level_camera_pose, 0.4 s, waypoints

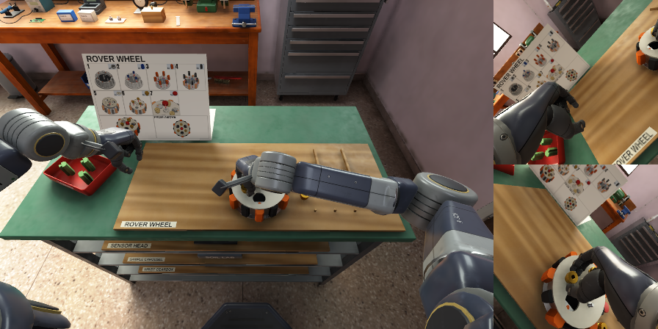R 0 542 343, 0 100 0, -34 0 94, 24, tips 16 26 124, 24 65 126, 6 64 125, -10 40 62, -21 39 56. L -295 464 366, 0 100 0, -26 0 -96, 17, tips 15 -25 124, 15 -69 126, 6 -43 74, -10 -40 66, -21 -39 59. Base. Head 0 52. Camera 638, 0 79 61, 100 0 0
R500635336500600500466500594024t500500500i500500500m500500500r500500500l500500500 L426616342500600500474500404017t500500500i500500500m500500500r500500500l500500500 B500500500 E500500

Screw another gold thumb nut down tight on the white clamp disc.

R500635336499600500459500591005t500512497i499495498m500496498r500501502l500500503 Ll500500501
